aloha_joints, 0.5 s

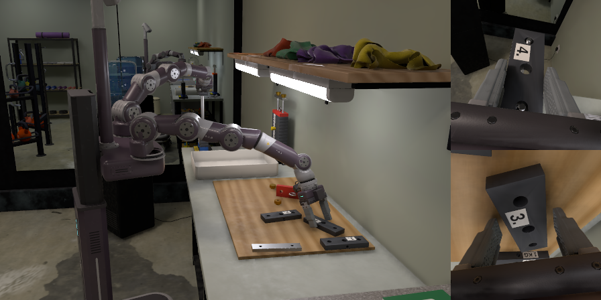R joints 29 88 3 26 -22 45 64, 602 -553 35, 16 -40 -90, 98 20 8, 70. L joints 26 42 20 38 121 -49 76, 600 606 390, 24 83 -50, 96 -28 -1, 50. Torso joints 785. Base. Camera -273 -1617 662, 40 88 -26, 91 -42 0
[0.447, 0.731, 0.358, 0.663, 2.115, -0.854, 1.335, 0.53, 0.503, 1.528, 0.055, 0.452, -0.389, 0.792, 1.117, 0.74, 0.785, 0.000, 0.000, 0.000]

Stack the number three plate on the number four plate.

[0.444, 0.712, 0.403, 0.680, 2.069, -0.832, 1.394, 0.42, 0.503, 1.528, 0.054, 0.452, -0.390, 0.794, 1.117, 0.38, 0.785, 0.000, 0.000, 0.000]
